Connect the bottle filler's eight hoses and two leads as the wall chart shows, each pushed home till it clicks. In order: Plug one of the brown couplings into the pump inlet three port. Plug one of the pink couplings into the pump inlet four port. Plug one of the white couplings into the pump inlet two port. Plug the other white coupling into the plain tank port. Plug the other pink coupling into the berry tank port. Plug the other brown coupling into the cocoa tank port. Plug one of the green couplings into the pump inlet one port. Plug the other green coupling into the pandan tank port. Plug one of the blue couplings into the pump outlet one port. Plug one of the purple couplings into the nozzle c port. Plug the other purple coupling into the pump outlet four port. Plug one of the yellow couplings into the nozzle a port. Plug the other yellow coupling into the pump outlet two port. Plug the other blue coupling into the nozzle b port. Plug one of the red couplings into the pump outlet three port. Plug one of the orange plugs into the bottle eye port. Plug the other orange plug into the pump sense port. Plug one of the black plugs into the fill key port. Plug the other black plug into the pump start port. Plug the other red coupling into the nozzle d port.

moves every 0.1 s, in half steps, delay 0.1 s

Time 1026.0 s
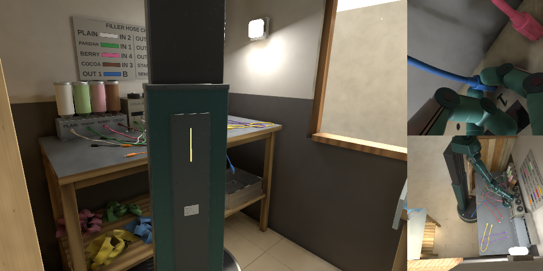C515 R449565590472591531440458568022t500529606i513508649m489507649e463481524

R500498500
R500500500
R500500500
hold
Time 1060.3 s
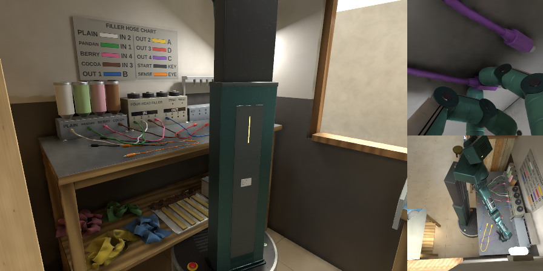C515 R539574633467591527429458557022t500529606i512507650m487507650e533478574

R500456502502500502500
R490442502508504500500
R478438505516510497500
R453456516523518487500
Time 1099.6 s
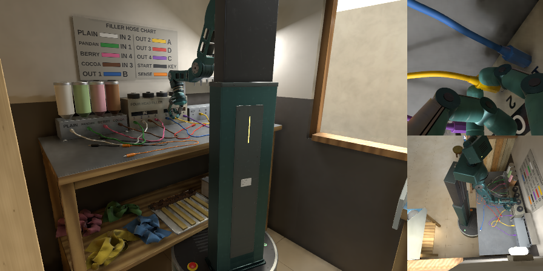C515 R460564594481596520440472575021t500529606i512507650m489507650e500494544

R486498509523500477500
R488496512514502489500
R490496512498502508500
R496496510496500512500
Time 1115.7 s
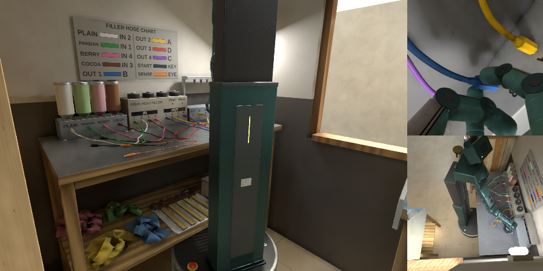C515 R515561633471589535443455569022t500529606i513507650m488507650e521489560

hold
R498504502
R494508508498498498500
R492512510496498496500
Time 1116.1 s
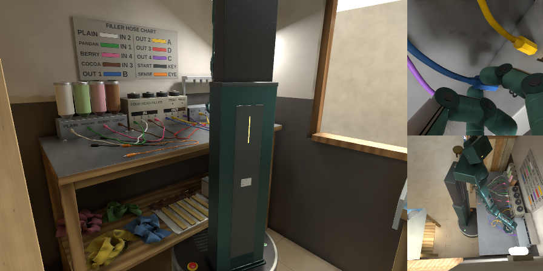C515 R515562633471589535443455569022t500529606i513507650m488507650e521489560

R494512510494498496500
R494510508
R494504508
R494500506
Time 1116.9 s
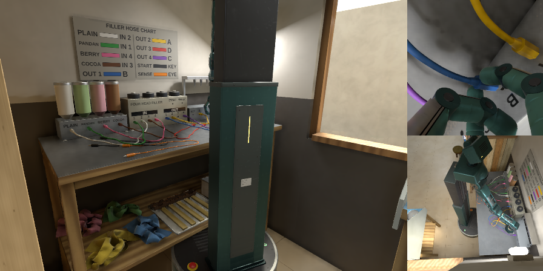C515 R513565636473591532441458569022t500529606i513507650m488507650e519485567

R498500508492500510500
R498500506
R496498504504500496500
R494498504508500490500
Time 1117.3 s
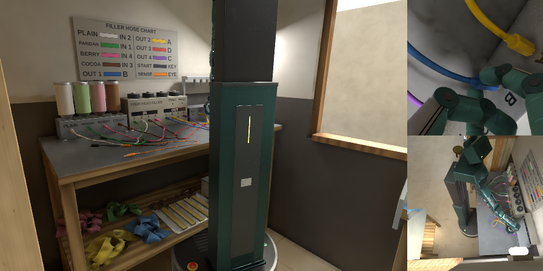C515 R512565637469591528443459571022t500529606i513507650m488507650e520481571

hold
hold
hold
hold
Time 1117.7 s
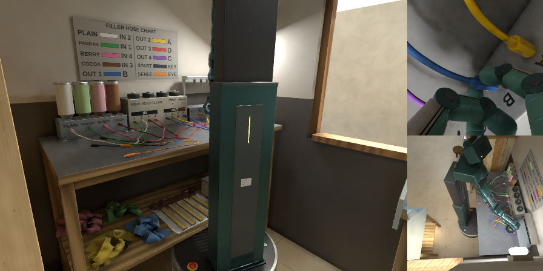C515 R512564637473591531441459570022t500529606i513507650m488507650e518483569

R491500514494500508500
R487500520489500514500
R485496521498500504500
R481496519510500488500
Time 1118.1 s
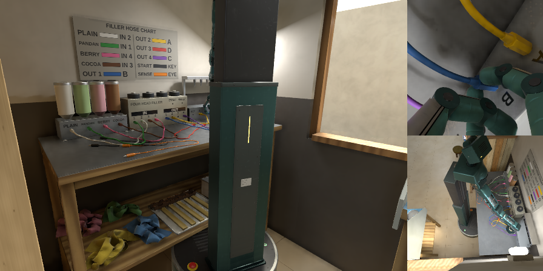C515 R511565638469591527443459572022t500529606i513507650m488507650e519478575

R477496521519500481500
R477496523521498483500
R479496527508498496500
R479498531493500514500
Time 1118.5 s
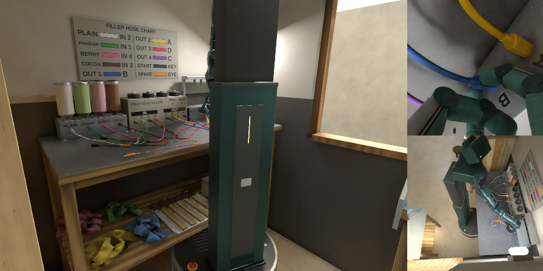C515 R510564638479592534439460568021t500529606i513507649m488507649e516483569

R481498533491500524500
R487498526493498524500
R485494519504498506500
R481494517513500484500
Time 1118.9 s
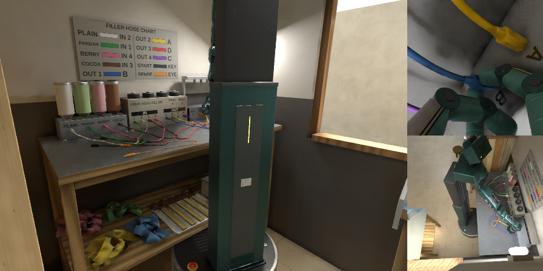C515 R509565640468591528444458571021t500529606i512507649m489507649e519475578

R481494517513500482500
R483494517504500496500
R489496514502500506500
R496498506
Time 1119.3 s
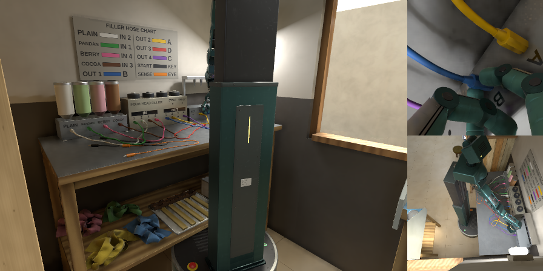C515 R509564640476592531441461570021t500529606i512507649m488507649e516478575

R502498500
R504500494
R504500492500500500500
R504500494
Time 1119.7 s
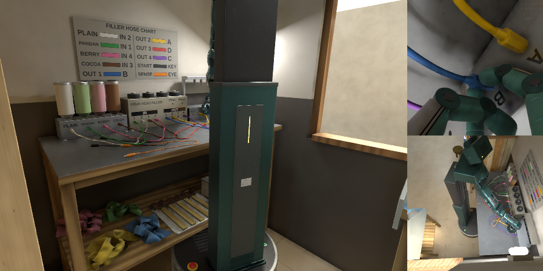C515 R509564640473591532441458569021t500529606i512507649m488507649e517481572

hold
R504500494
hold
Ri485492490m515492490
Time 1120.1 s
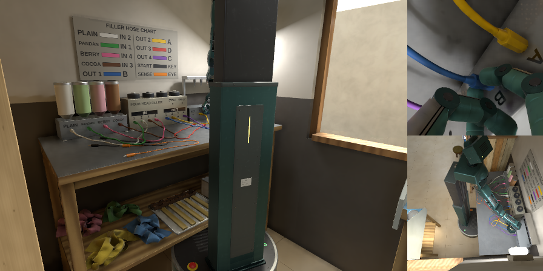C515 R509564640473591532441458569021t500529606i512507650m488507650e517481572

Ri511507498m489507498
hold
Ri511506497m489506497
R500500498i508505502m492505502
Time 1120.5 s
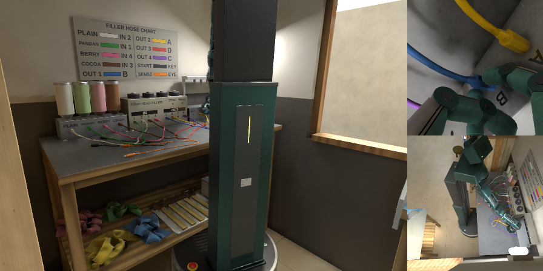C515 R510564639473591532441459570030t500529606i518510647m483510647e518481571

Ri501501504m498501504
Ri498499505m502499505
Ri496498503
R500500500
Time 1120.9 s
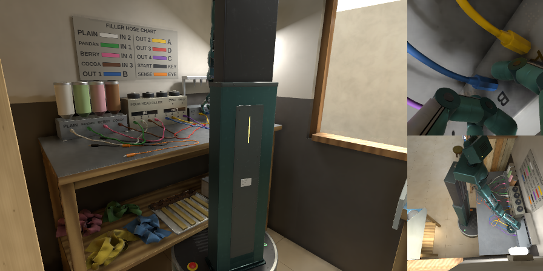C515 R510564639473591532441459570039t500529606i524514651m476514651e518482571

Rm502499501
hold
hold
R502484488506502506500
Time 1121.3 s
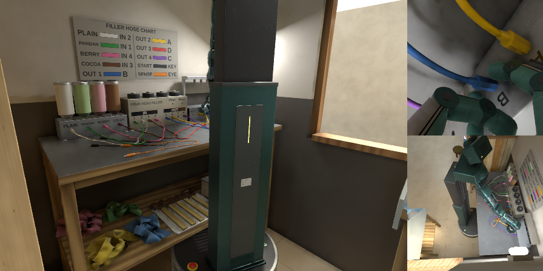C515 R510564639473591532441459570035t500529606i521512652m479512653e518482571

R503466472514506511500
R486466443514518511500
R461474420510530508500
R441484410508538504500
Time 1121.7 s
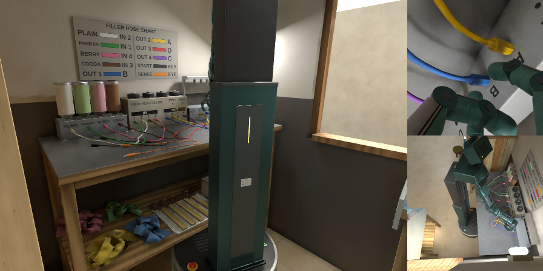C515 R508558631472587541451450571035t500529606i521512652m480512653e519491557

R431490407506542502500
R429492409504544504500
R431492409504542504500
R433492409504542502500
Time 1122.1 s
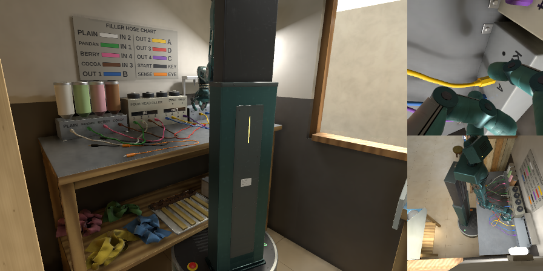C515 R494556612485584552476446581034t500529606i521512652m480512653e516499535

R433492409504542502500
R433492411502542502500
R433492413502542502500
R433492415504542500500
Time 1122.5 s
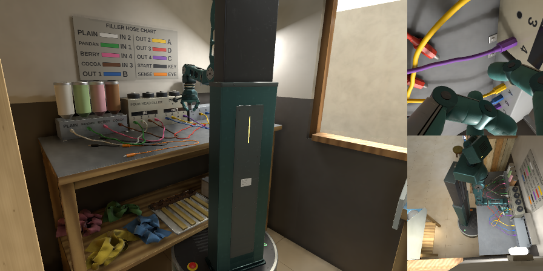C515 R480554592502582557503443582035t500529606i521512652m480512653e517501521

R435492420504540500500
R448496436502532502500
R464498455500522502500
R481498477500512500500
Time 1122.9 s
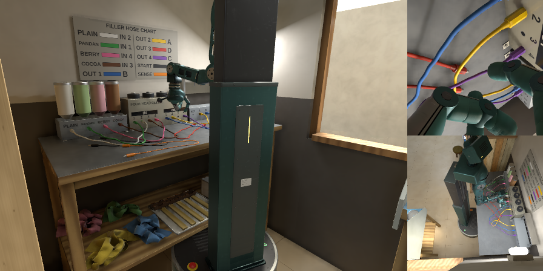C515 R468552577518581556524441577034t500529606i521512652m480512653e516501520

R494498494
hold
hold
hold
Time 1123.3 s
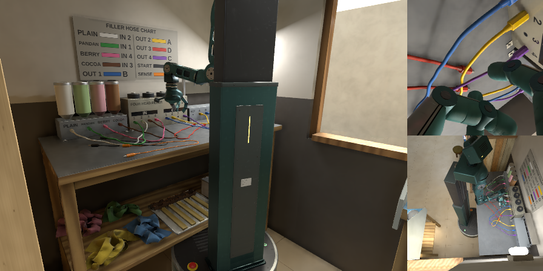C515 R467552575520581556526441576035t500529606i521512652m480512653e515501520

B495500507
B485500521
B473499539
R500496492 B463498553
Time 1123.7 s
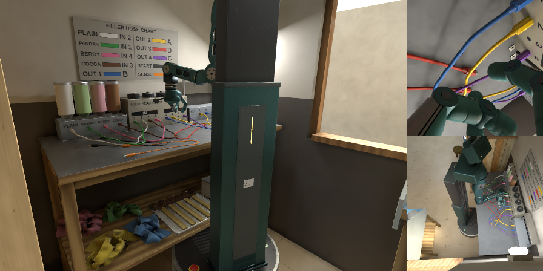C515 R465552570517581556523441578035t500529606i521512652m480512653e516501517

B456498562
B452497567
R502500498 B451497570
B453497566
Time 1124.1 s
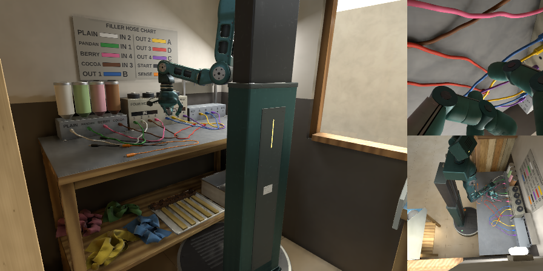C515 R461552537506581559508441580034t500529606i521512652m480512653e520501499

B458498558
B465498549
B475499535
R498502506 B487499518
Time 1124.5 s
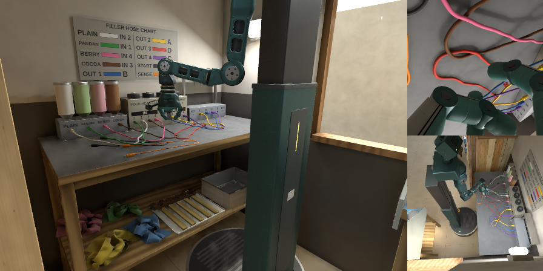C515 R463552510496580559494441580035t500529606i521512652m480512653e528501481

B497499502
B501499490
B500499478
R500500502 B499499468
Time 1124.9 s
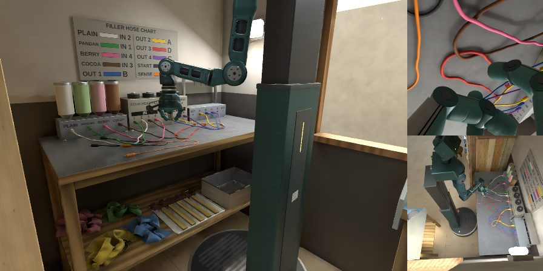C515 R464552510496581559494441581034t500529606i521512652m480512653e530501478

B499499458
B499500449
B499500441
R500500504 B499500435
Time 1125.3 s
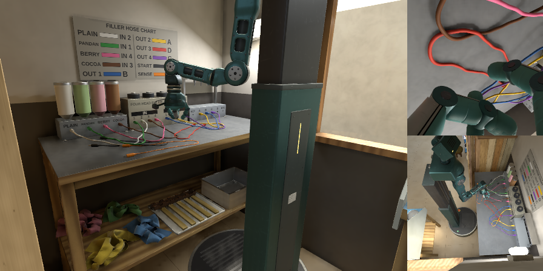C515 R472552520504581559505441580035t500529606i521512652m480512653e532501480

B499500429
B498500425
B498500422
R502500498500502502500 B498499421
